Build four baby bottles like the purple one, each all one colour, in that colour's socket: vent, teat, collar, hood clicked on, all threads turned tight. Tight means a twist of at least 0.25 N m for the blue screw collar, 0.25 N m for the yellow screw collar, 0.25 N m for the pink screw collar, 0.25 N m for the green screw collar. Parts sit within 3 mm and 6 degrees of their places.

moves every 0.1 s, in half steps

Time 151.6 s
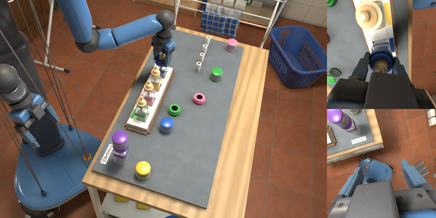C553 R420715380530595487461500408094e343707412 L513749503501600500424501565054e437707483

L498498499501518503500
L498498499501518503500
L497500501499512502500
L497500501499508502500
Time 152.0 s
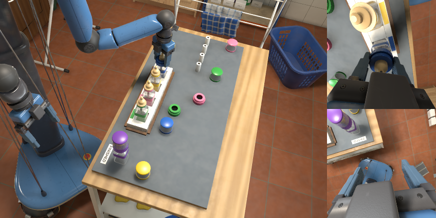C553 R420715380530595487461500408094e343707412 L513749503501600500431501572054e437706483

L497500501501508503500
L498500499501508503500
L498500499501510503500
L498500499501510503500
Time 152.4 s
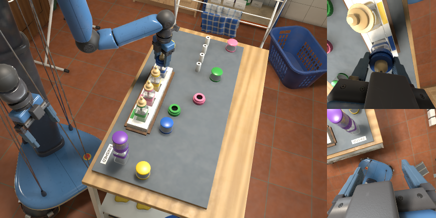C553 R420715380530595487461500408094e343707412 L513749503501600500434501575054e437706483

L497500501501508503500
L497500501501510503500
L500500500500500500500
hold
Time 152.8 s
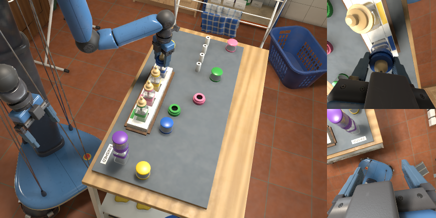C553 R420715380530595487461500408094e343707412 L513749503501600500435501576054e437706483

hold
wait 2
L500498500500500500517
hold
hold
